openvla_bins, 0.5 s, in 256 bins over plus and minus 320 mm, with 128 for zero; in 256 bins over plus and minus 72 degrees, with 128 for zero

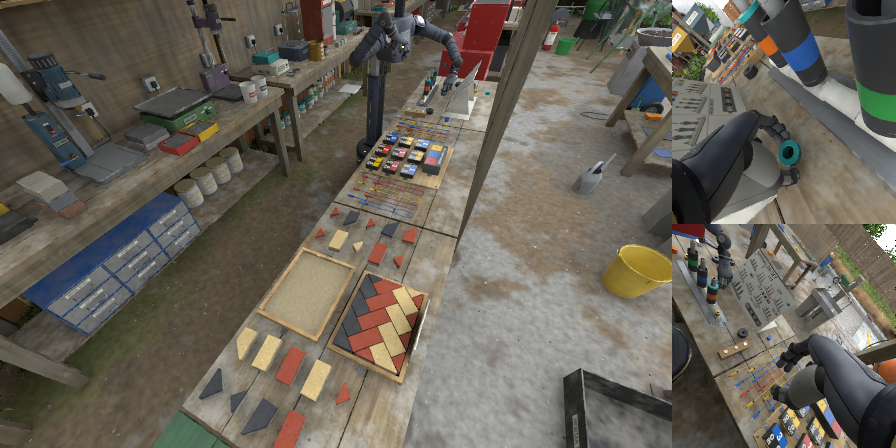R 380 -1005 1686, 5 69 72, 100 -8 0, 27, tips 15 26 124, 23 68 126, 7 68 125, -10 40 66, -21 39 59. L 881 -1064 2269, 5 69 72, 61 -59 53, 49, tips 15 -15 125, 24 -79 126, 7 -79 126, -10 -40 66, -21 -39 59. Base. Camera 959, -5 -69 -72

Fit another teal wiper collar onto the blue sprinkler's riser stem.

128 128 128 128 128 128 73 128 128 128 128 128 128 128 128 128 128 128 128 128 128 128 128 129 128 128 128 128 87 128 127 128 128 131 128 128 131 128 128 128 128 128 128 128 128 128 128
